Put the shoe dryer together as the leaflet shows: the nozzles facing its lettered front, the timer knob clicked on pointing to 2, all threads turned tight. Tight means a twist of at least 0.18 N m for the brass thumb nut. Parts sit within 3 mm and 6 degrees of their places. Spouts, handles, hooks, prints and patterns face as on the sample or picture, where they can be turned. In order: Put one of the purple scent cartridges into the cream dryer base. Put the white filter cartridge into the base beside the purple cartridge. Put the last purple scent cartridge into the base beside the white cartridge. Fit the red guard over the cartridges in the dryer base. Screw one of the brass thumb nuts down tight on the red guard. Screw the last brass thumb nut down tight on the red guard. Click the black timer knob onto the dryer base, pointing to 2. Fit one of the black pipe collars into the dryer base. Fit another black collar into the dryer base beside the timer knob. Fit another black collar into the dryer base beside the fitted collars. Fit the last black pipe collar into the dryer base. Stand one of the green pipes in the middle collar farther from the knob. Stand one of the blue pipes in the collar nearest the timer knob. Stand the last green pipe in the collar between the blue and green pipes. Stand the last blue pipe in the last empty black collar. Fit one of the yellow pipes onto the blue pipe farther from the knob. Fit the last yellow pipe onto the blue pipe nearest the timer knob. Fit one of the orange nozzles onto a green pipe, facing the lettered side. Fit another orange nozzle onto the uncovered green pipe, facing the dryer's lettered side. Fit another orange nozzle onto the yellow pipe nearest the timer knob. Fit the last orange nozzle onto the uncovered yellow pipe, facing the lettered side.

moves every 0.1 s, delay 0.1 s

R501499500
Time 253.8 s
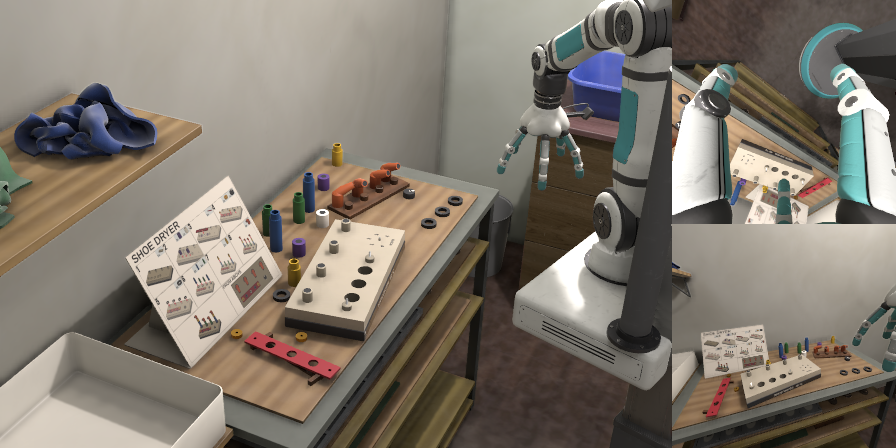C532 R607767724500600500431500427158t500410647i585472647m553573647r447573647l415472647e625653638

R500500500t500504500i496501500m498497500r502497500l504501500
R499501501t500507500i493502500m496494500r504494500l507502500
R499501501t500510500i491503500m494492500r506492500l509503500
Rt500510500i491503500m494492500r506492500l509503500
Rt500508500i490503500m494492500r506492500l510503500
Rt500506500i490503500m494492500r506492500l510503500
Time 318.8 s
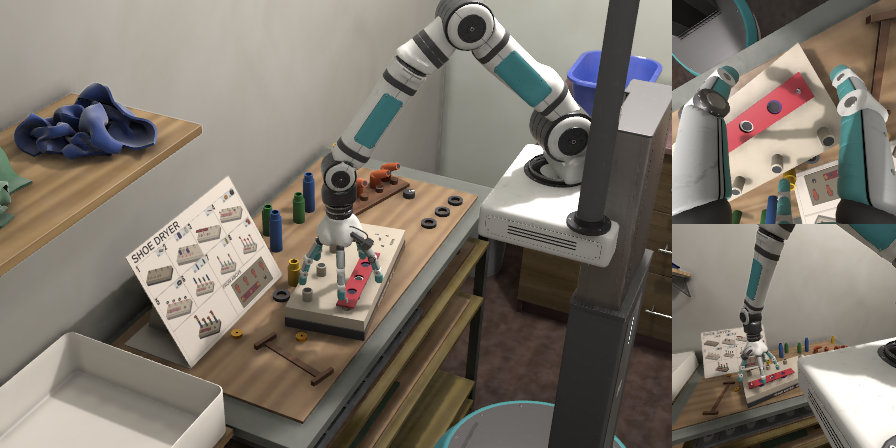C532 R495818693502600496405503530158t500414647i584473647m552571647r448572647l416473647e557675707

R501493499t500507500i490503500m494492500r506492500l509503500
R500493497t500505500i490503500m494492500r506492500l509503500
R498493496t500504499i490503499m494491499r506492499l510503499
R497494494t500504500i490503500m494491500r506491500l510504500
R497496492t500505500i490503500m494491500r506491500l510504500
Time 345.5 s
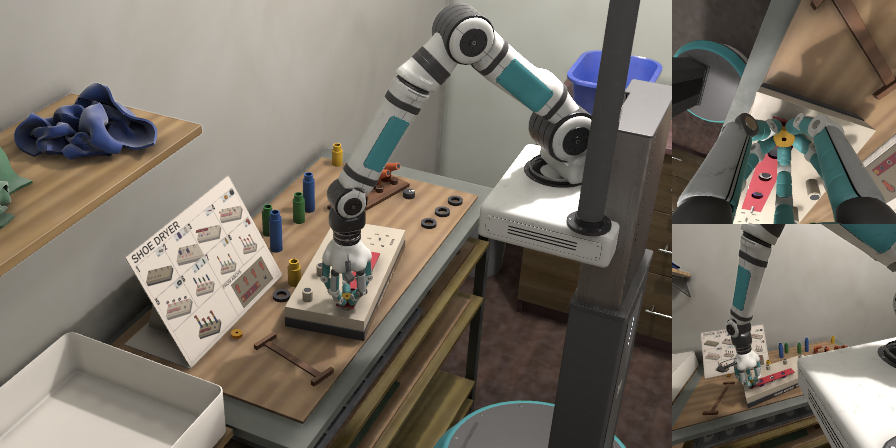C532 R498825680500600501448499585021t500482647i517494646m511514646r489515646l483495647e555679698

R501499501500550500500
R501499501500551501500
R501499501500551501500
R501499501500551500500
R501499501500551500500
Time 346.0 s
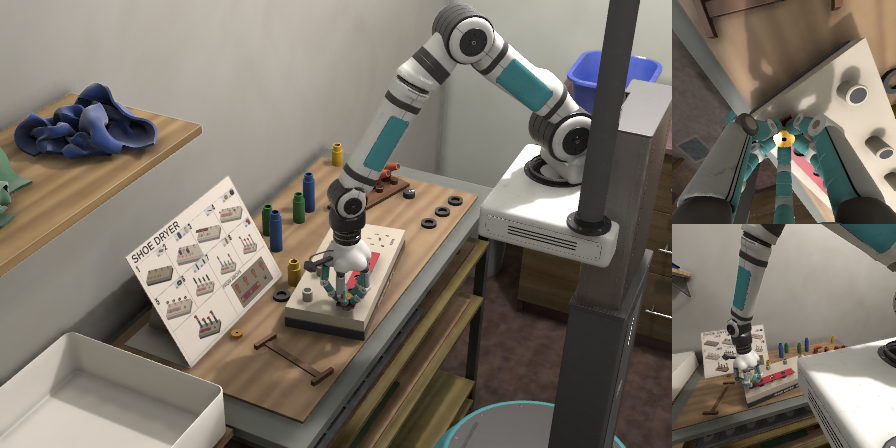C532 R498825680500600500540500591021t500482647i517494646m511515647r489515646l484495647e555679698

R501499501500547500500
R501499501500529500500t500510494i489507493m492489493r506488493l515503491
hold
hold
hold
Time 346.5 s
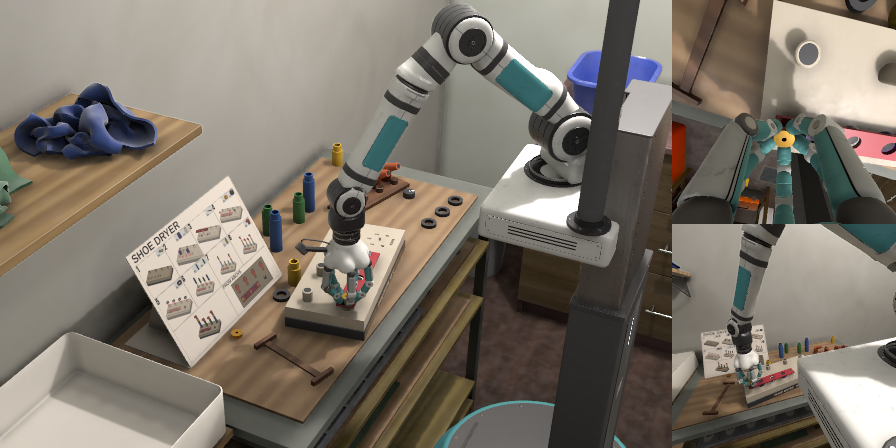C532 R498825680501600500587499548021t500482646i517495646m510515647r489515646l484494647e555679698

R501499501500499500500t500508496i492505495m495491495r505491495l512503494
R501499501500497500500t500503499i497502499m498497499r502497499l504501499
R502499501500492501500t500499500i500499500m501500500r500501500l499500500
R502499501500486501500i501500500m501500500
R502499501500472500500t500499499i501500499m501500499r500501499l500500499
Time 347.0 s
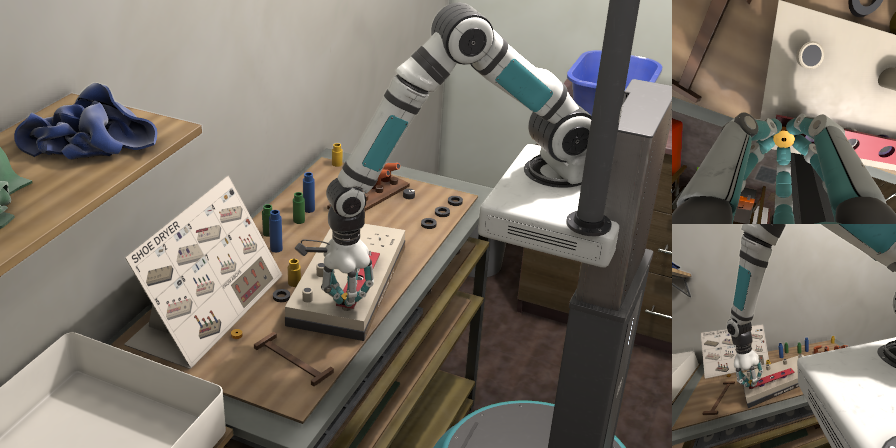C532 R498825680500600500584500554023t500481647i518495646m510516647r488516647l482494647e555679698

R501499501500457500500i501500499m501501499l500500499
R501499500500450500500t500498500i503499500m503502500r498503500l498500500
R502499500500449500500t500496500i504499500m503503500r498503500l496500499
R502499501500449500500t500497500i503499500l496501499
R501499501500449500500i502499500l496500500
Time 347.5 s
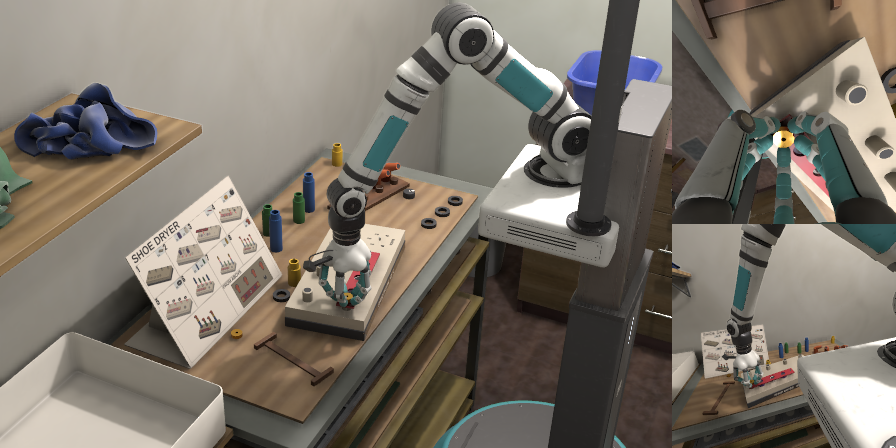C532 R498825680501600500523500597029t500478646i521494646m513518646r486518646l480492647e555679698

R501499500500449500500m501501500
R501499500500449500500t500499500l499500500
R501499500500449500500i501499500
R501499501500449500500
R501499501500449500500
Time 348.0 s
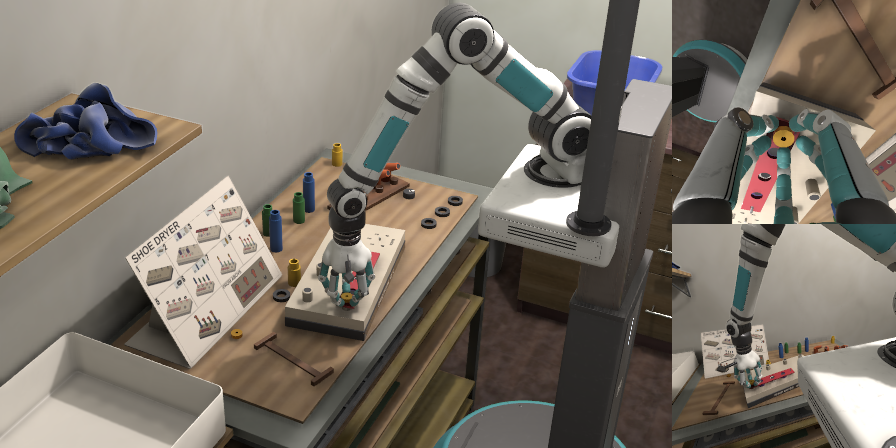C532 R498825680500600501432500573033t500476646i523493646m514520646r486519646l477492646e555679698

R501498501500449500500
R502498500500449500500
R502499500500449500500
R501499500500450500500
R501499501500450500500
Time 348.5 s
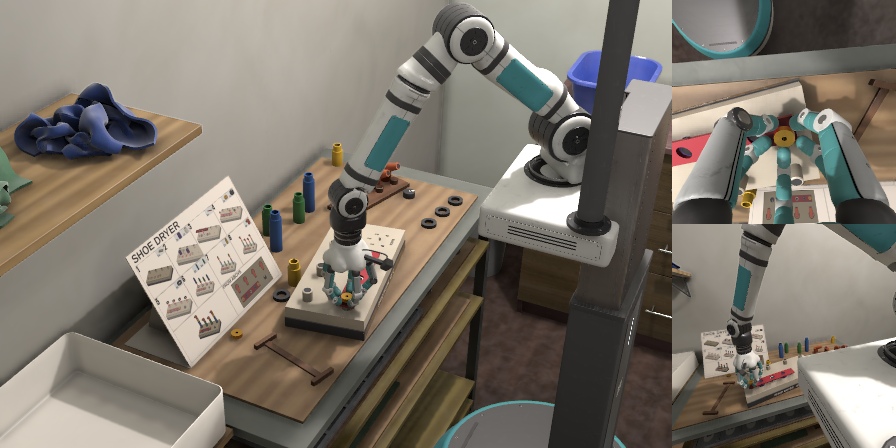C532 R498825680500600501401500484033t500475646i523492646m514520646r486519646l477492646e555679698

R501499501500449500500
R501499500500449500500
R501499500500449500500
R501499500500449500500
R501499501500449500500
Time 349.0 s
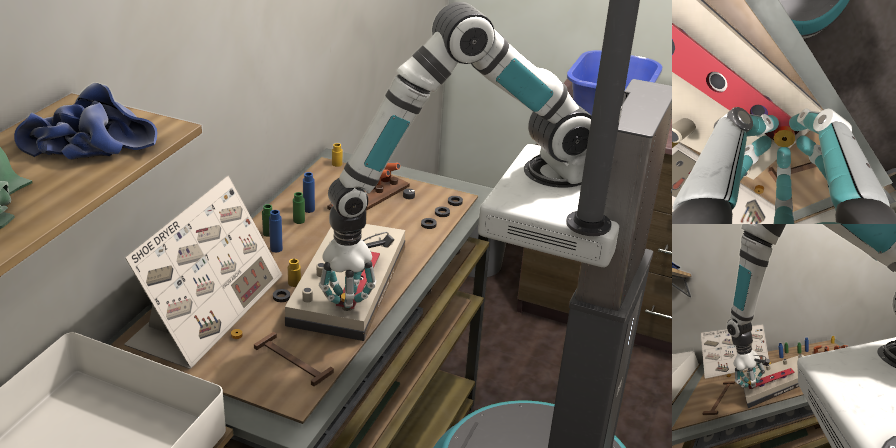C532 R498825680499600500457500410033t500475646i523492646m514520646r486519646l477492646e555679698

R501499501500449500500
R502498500500449500500
R502498500500449500500
R501499500500449500500
R501499501500449500500
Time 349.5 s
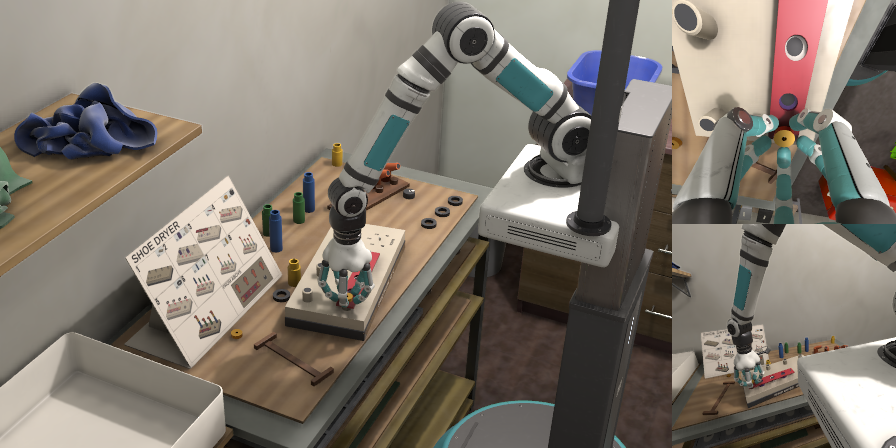C532 R498824680500600500551500414033t500475646i523492646m514520646r486519646l477492646e555679698

R501499501500449500500
R502499500500449500500
R502499500500450500500
R501499500500463500500
R501499501500483500500
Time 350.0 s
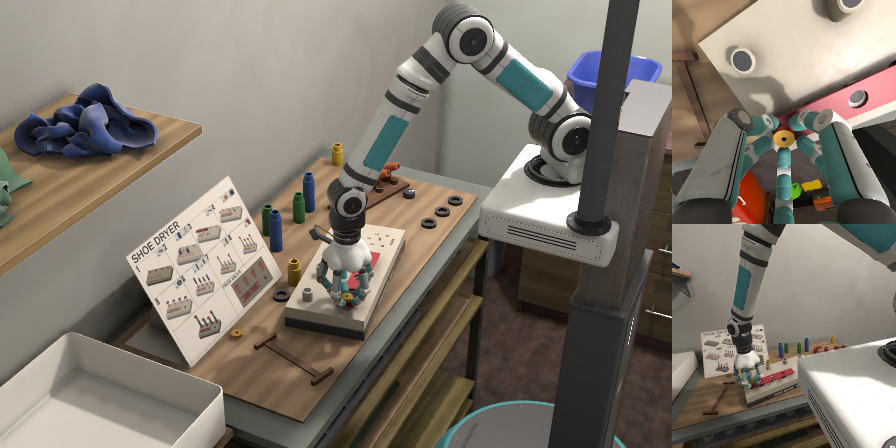C532 R498824680500600500600500494033t500475646i523492646m514520646r486519646l477492646e555679698

hold
hold
Rt500499500i501500500
R501499500500503500500t500503500i498501500m498497500r502498500l503501500
R501499500500505500500i497501500m498496500r502497500l504501500
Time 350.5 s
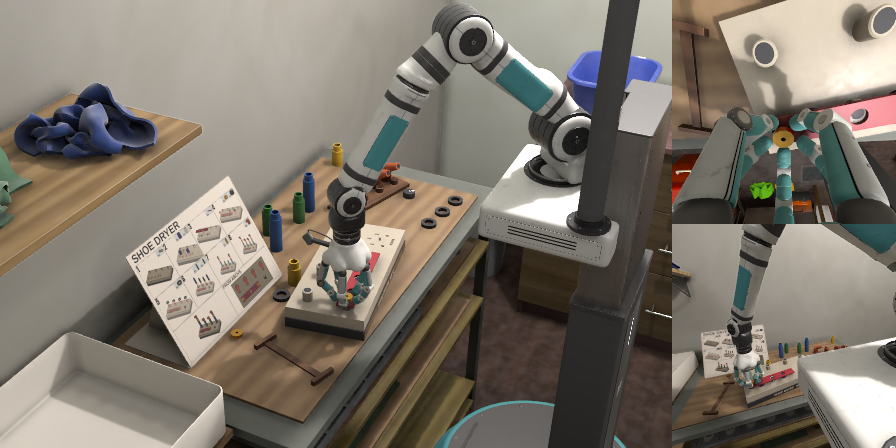C532 R498824680501600500600499508033t500475646i523492646m514520646r486519646l477492646e555679698

R501499500500509500500t500504500m497496500r502497500
R502499500500516501500t500504500i496501500m497496500r503497500l504501500
R502499501500530501500t500504500m497496500r503497500l504501500
R501498501500544500500t500504500i496501500m497496500r499500500l504501500
R501499501500550500500t500499500i496501500m499500499l499500500
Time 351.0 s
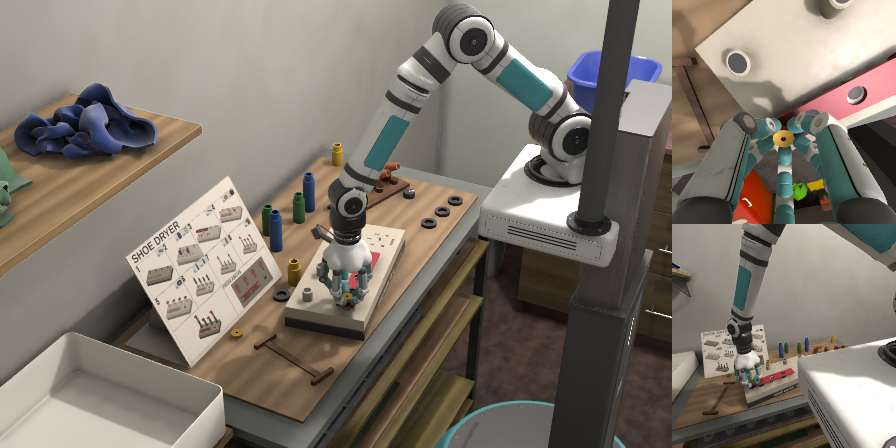C532 R498824680500600500596500471023t500481647i519494646m511515647r489517647l481494647e555679698

R501499500500551500500t500501500i500501500m498498499r500498499l501500499
R501499500500551500500t500505498i495502498m495493496r505492497l508502497
R501499500500551501500t500510495i489504493m491488492r509488493l514504493
R501499500500551501500t500512493i484506490m488484489r511485490l518505490
R501499501500551500500t500511494r510486491
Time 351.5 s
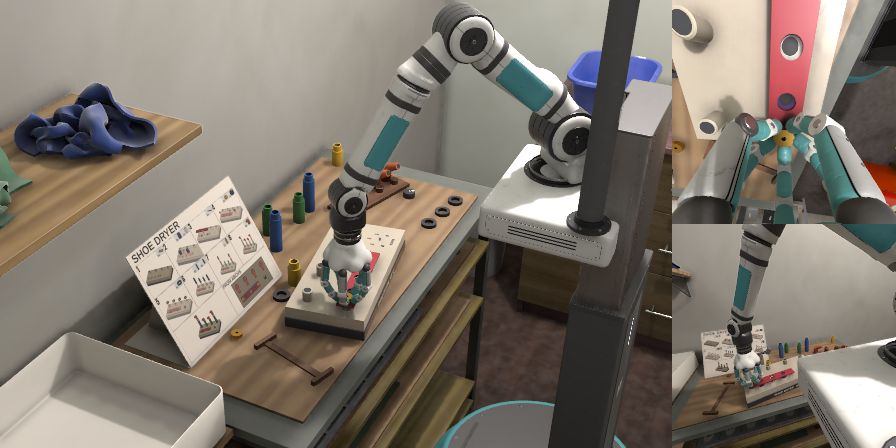C532 R498825680500600500529500404020t500482646i517494646m511513647r489515646l482496646e555679698

R501499501500550500500m487486490l517503491
R501498501500550500500
R501498501500551500500
R501499501500551501500
R501499501500551501500
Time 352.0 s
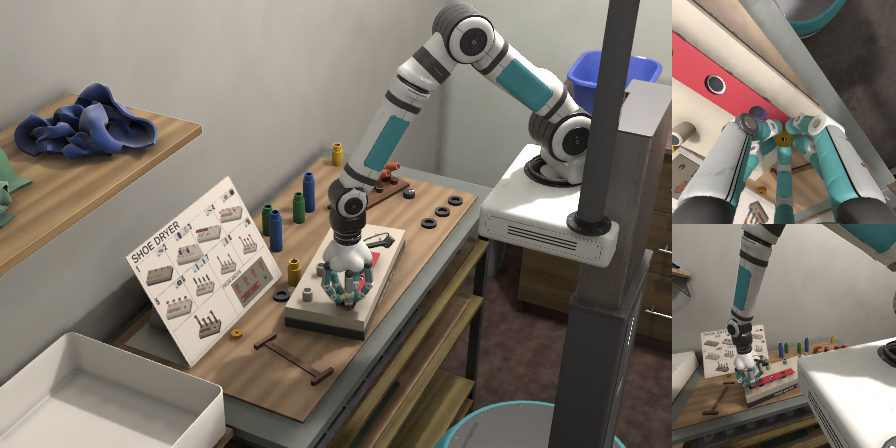C532 R498825680500600500438500422019t500483646i517494646m511513647r490515646l483496646e555679698

R501498501500551500500
R501498501500551500500
R501499501500551500500i486507492l517502491
R501499501500551500500
R501498501500551500500
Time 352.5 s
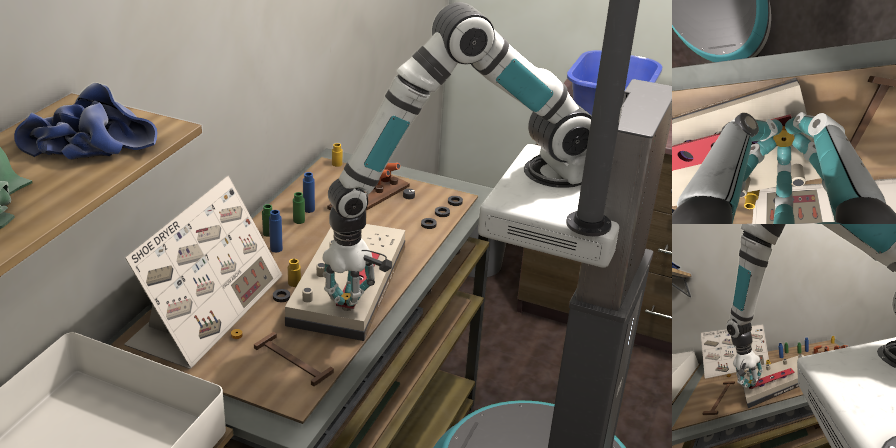C532 R498825680500600501400500508019t500483646i517494646m511513647r490515646l483495646e555679698

R501499501500551500500
R501499501500551500500
R501498501500550500500
R501499501500550501500
R501499501500551501500
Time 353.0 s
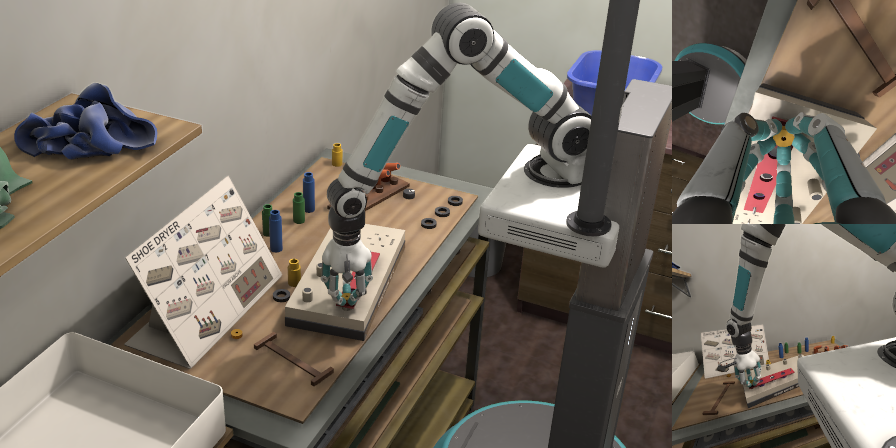C532 R498825680500600500450500586019t500482646i517494646m511513647r489514646l483495646e555679698

R501498501500551500500
R501499501500551500500
R501499500500551500500
R501498500500551500500
R501499501500551500500
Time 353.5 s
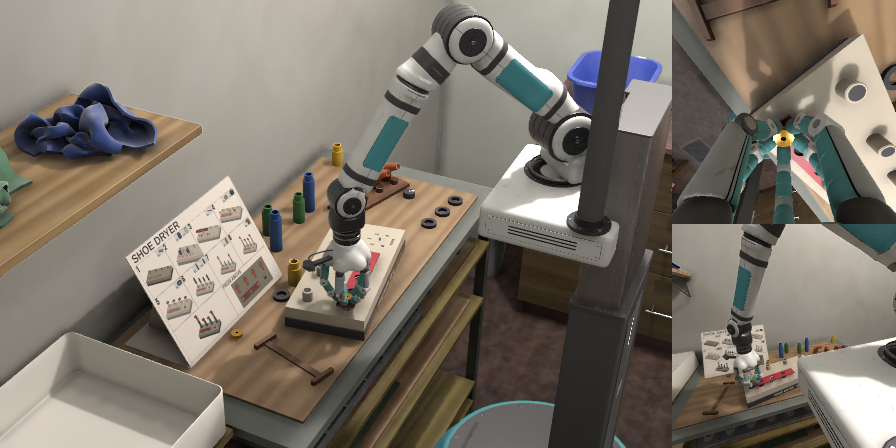C532 R498825680501600500543500590019t500482646i517494646m511513647r489514646l483495646e555679698

R501499501500550501500
R501498500500537501500i487507492r511488491l518502490
R501498500500517500500
hold
hold
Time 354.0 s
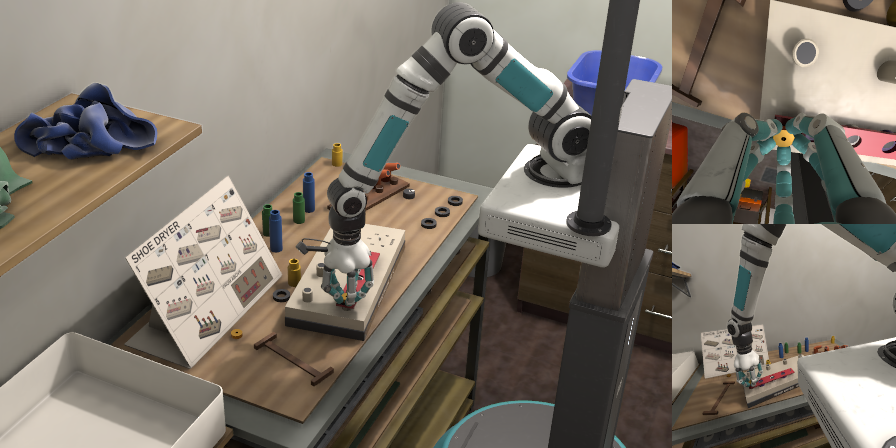C532 R498825680501600500588500547019t500482646i517494646m511513647r489515646l483495646e555679698

R501499501500498500500t500508496i490505494m491490493r508491494l513501493
R501499501500496500500t500502499i497501498m497497498r502497498l504500498
R501498500500492500500t500499500i501500500m501500500r500501500l499500500
R501499500500486500500m501500500
R501499500500472501500t500499500i501500500m501500500r500500499
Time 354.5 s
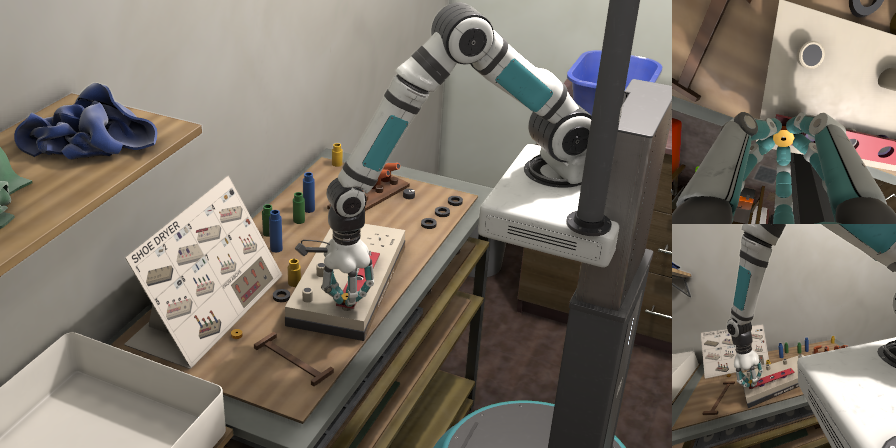C532 R498825680501600500584499555023t500481646i519494646m511515647r488516647l481494647e555679698

R501499501500457501500m501500500r500500499l499500500
R501499501500450500500t500497500i503499500m502502500r499502500l497499500
R502499501500449500500t500495500i504498500m504505499r498504500l495498500
R502499500500449500500t500495500m503504499
R502499500500449500500t500498500i502499500r499502500l498499499
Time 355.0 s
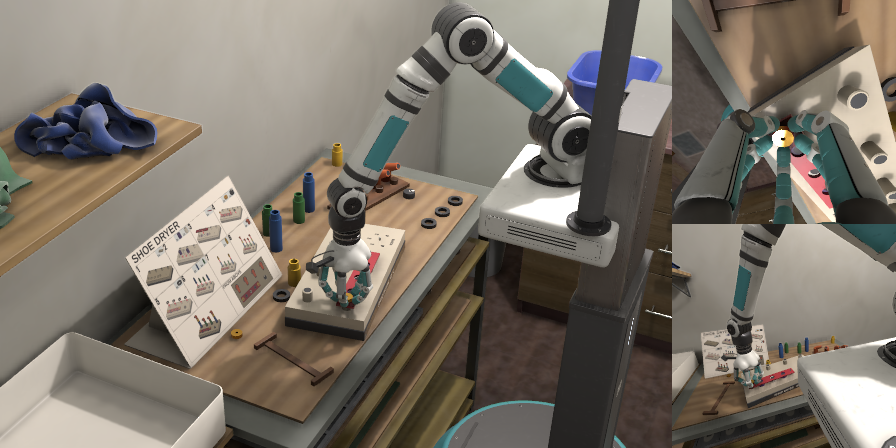C532 R498825680500600500514500599030t500477646i522493646m514518647r486519646l478493647e555679698

R501499500500449500500m500501500
R501499501500449500500
R501499501500449500500
R502499501500449500500
R501499500500449500500l500500501
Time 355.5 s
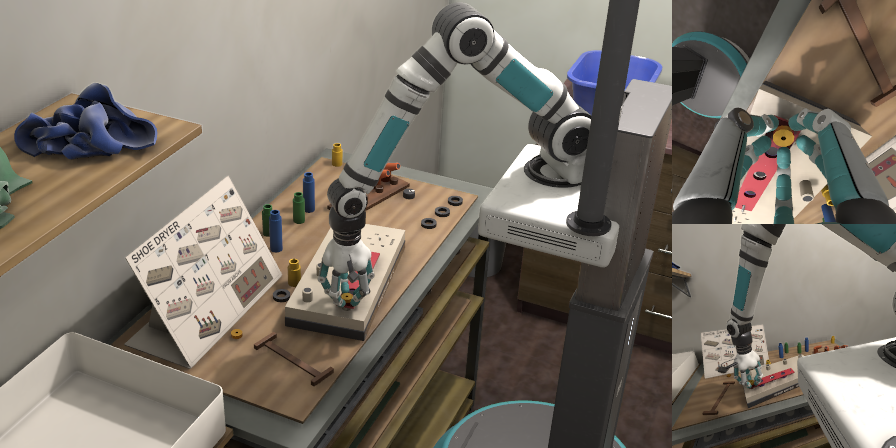C532 R498825680500600501426500567033t500475647i523492646m515520647r485520646l477492646e555679698

R501499500500449500500
R501499500500448500500
R501499501500448500500
R501499501500449500500
R502499501500449500500
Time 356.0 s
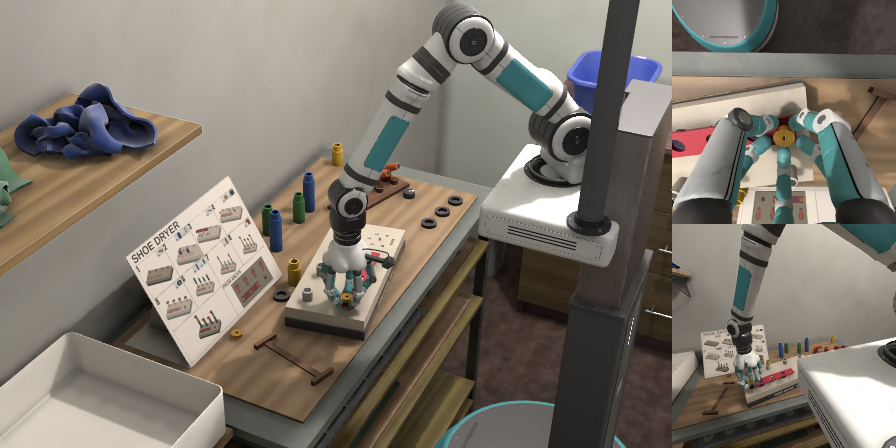C532 R498825680500600500403500475033t500475647i523492646m515520647r485520646l476492647e555679698

R502499500500449500500
R501498500500449500500
R501498500500449500500
R501499500500449500500
R501499501500449500500
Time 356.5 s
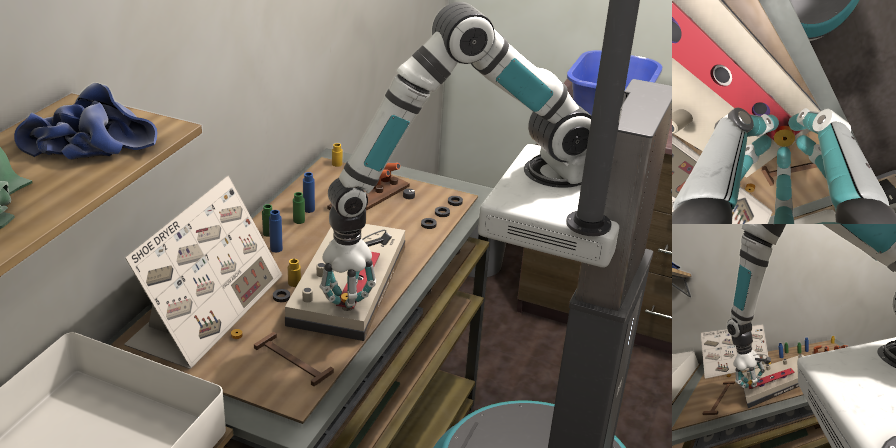C532 R498824680500600500466500406033t500475647i523492646m515520647r485520646l476492647e555679698

R501499501500449500500
R501499500500449500500
R502499500500449500500
R502499500500449500500
R502499501500449500500
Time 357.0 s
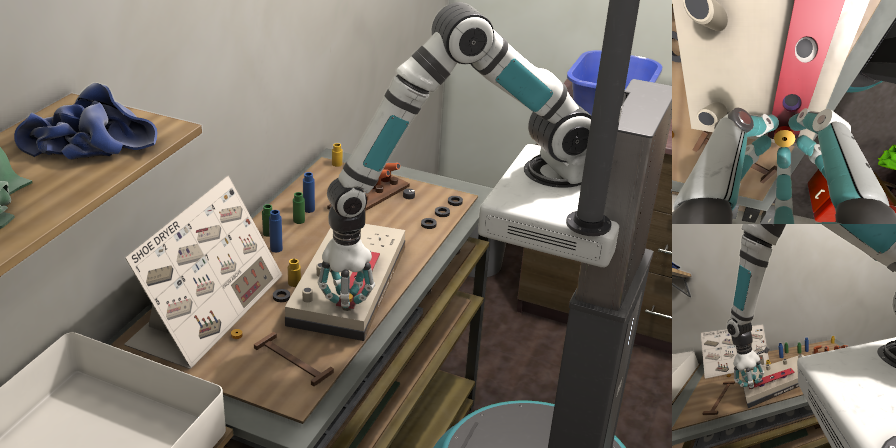C532 R498825680500600500559500419033t500475647i523492646m515520647r485520646l476492647e555679698

R501499501500449500500
R501499501500449500500
R501499500500449500500
R502499500499462500500
R502499500499483500500
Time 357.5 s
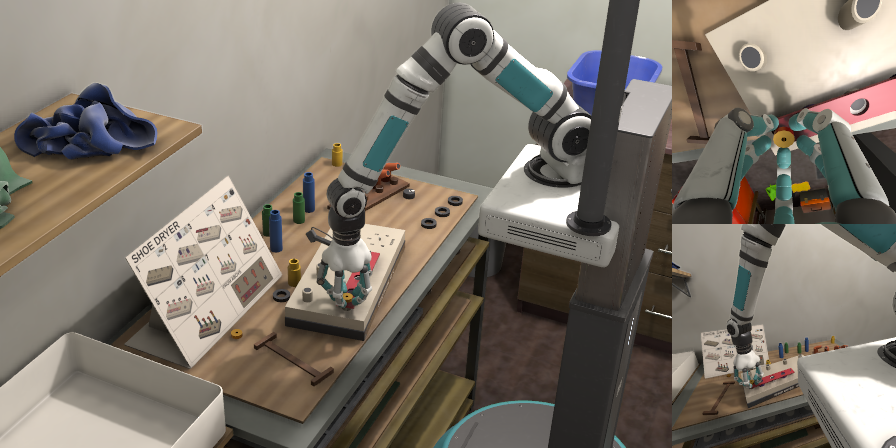C532 R498825680501600500600499501033t500475647i523492646m515520647r485520646l476492647e555679698

hold
hold
R501499501500503501500t500502500i499501500m499498500r501499500l503501500
R501499501500505500500t500505500i496502500m497496500r503496500l505502500
R501498500500509500500m497496500l506502500
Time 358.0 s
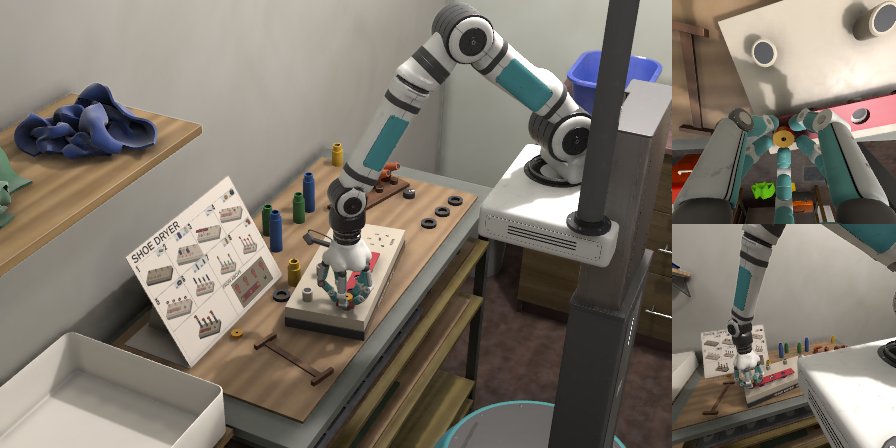C532 R498825680500600500600500507031t500477647i522492646m514519647r486519646l478493647e555679698

R501499500500516500500t500505500i496501500m497496500r503496500l506502499
R501499501500531500500t500505500i496501500m497496500r503496500l506502499
R501499501500544500500t500505500i496502500m499500500r503496500l501500499
R502499501500549500500t500502499i497501499m497497498r502497498l505500498
R502500501500551500500t500506496i491503495m492491494r506491494l512502494
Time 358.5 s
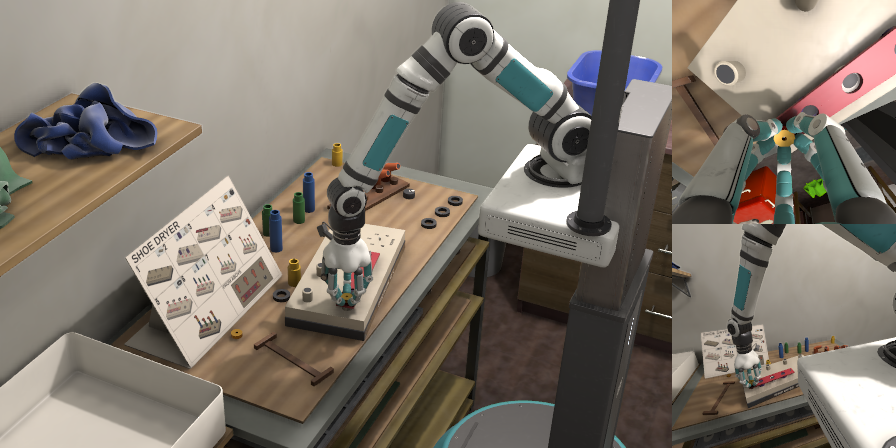C532 R498824680500600499588499453022t500482648i518494647m512516648r489516648l481495647e555679698

R501500500501551500500t500510493i486505491m489486490r509486490l518504490
R501499500501551500500t500511493i485506491m489486490r510486490l519505489
R501499500500551501500
R501498501500551501500i485505491
R501498501500551500500l517504490
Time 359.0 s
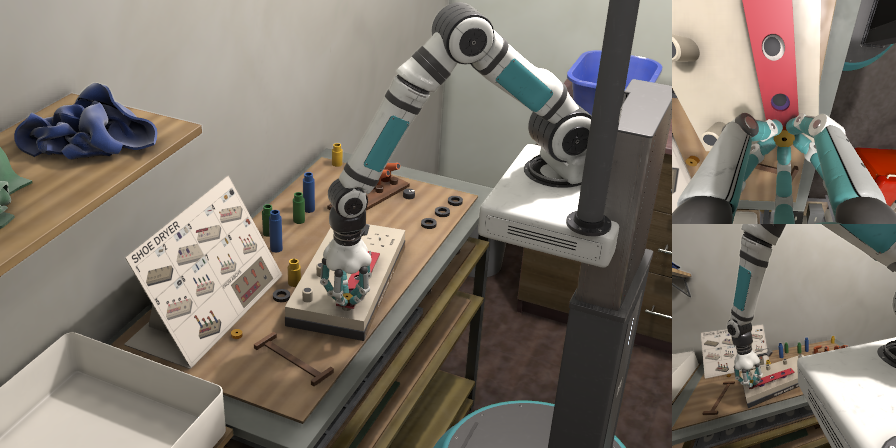C532 R498825680500600500511500401019t500483646i517495646m512514646r490514646l483496647e555679698

R501498500500551500500
R501498501500551500500
R501498501500551501500m488488490l518503490
R501498500500551501500
R501498500500551500500
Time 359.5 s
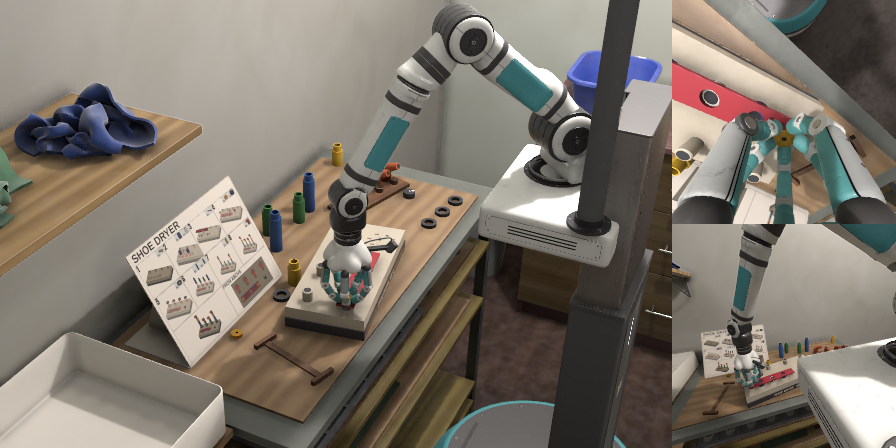C532 R498825680499600501424500435019t500483646i517494646m512513646r490514646l483495646e555679698

R501498501500551500500
R501498501500551501500
R501498501500551501500
R501498501500551500500i485504491m488489491r509488492
R501498501500551500500
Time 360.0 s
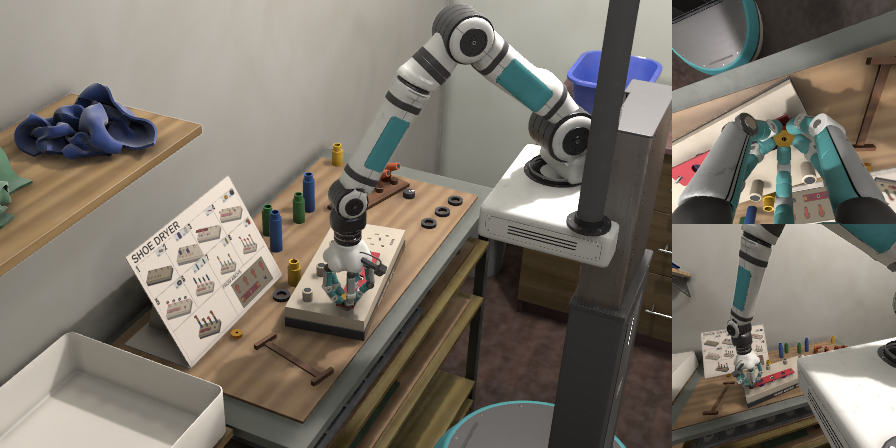C532 R498825680500600501404500527019t500483646i517494646m512514646r490514646l483495646e555679698

R501498501500551500500
R501498501500551501500
R501498501500551501500
R501498501500551500500
R501498501500551500500
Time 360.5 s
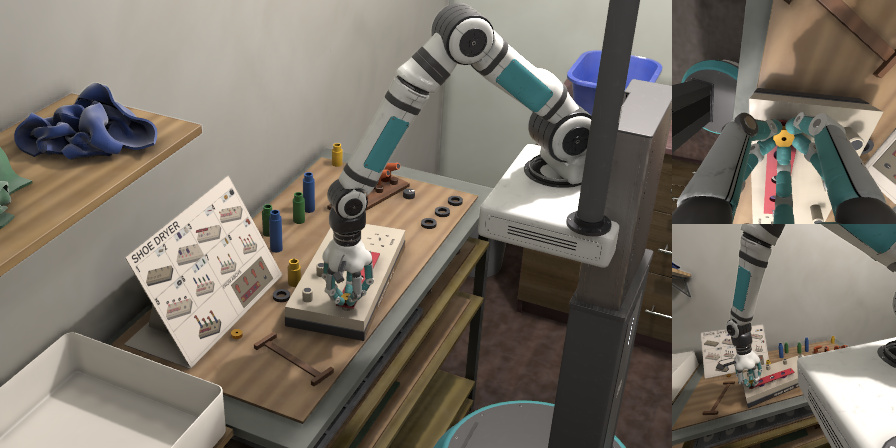C532 R498825680500600501468499595019t500482646i517494646m511513646r490514646l483495646e555679698

R501498501500551501500
R501498501500551501500
R501498501500551500500
R501498501500551500500
R501498501500551500500
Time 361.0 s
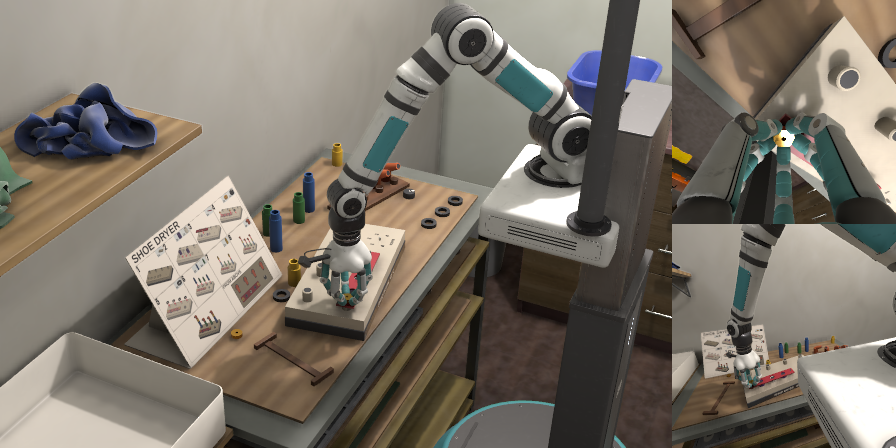C532 R498825680501600500560499580019t500482646i517494646m511514646r489514646l482495647e555679698

R501498501500538500500
R501498501500517501500
hold
hold
R501498501500498500500t500508496i489503494m492492494r507491494l513502493
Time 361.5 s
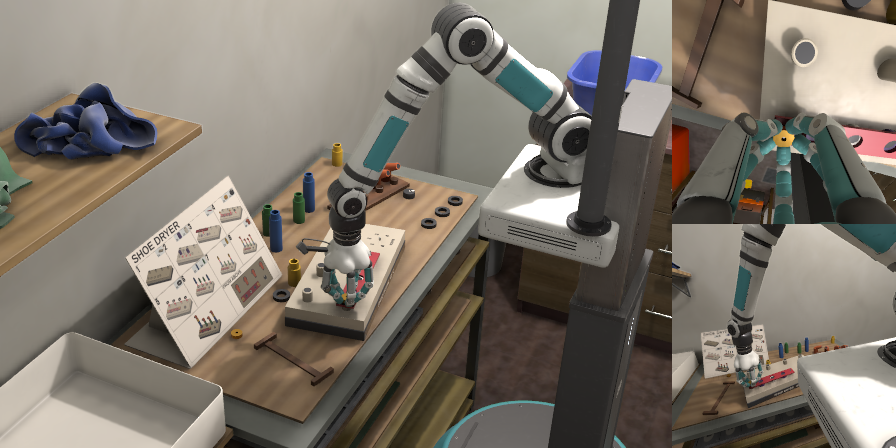C532 R498825680500600500589500546019t500483646i517494646m511514646r489514646l482495647e555679698

R501498501500496500500t500502499i497501498m498498498r502497498l504501498
R501498501500492500500t500499500i501500500m501500500r500501500l499500500
R501498500501485500500m501500500
R501499500501470500500t500499500m501500500r500501500
R502499500500456500500i501499500m501501500l500500499
